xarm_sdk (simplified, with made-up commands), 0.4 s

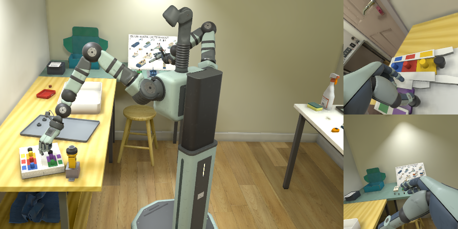R 521 -207 311, 80 42 -42, 54 -82 20, 81, tips 13 -10 103, 18 89 104, 3 90 105, -11 90 102. L 240 641 63, 16 4 -99, 45 -89 4, 18, tips 13 -18 104, 13 -61 105, 6 -36 62, -9 -34 55. Base. Camera -1135 1197 911, 65 -63 -41, -67 -74 7
right.set_servo_cartesian([521.4, -206.5, 311.3, 154.2, -62.4, 56.3])
right.set_gripper_position(850)
right.move_thumb(12.5, -10.3, 103.3)
right.move_index(17.8, 89.0, 104.3)
right.move_middle(3.3, 89.6, 105.3)
right.move_ring(-10.6, 89.9, 102.2)
left.set_servo_cartesian([240.5, 641.3, 63.4, 177.9, -9.0, 26.8])
left.set_gripper_position(192)
left.move_thumb(12.8, -17.8, 104.4)
left.move_index(12.9, -60.9, 105.2)
left.move_middle(5.6, -36.2, 62.3)
left.move_ring(-8.7, -33.9, 55.4)
base.move(0.0, 0.0, 0.0)

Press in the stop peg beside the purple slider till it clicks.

right.set_servo_cartesian([521.4, -206.6, 311.0, 154.1, -62.4, 56.4])
left.set_servo_cartesian([240.9, 638.7, 59.7, 177.9, -9.0, 26.8])
left.set_gripper_position(363)
left.move_thumb(12.9, -5.7, 104.3)
left.move_index(12.8, -70.1, 105.2)
left.move_middle(5.6, -36.2, 62.4)
left.move_ring(-8.7, -33.9, 55.5)
base.move(-0.1, 0.1, 0.0)
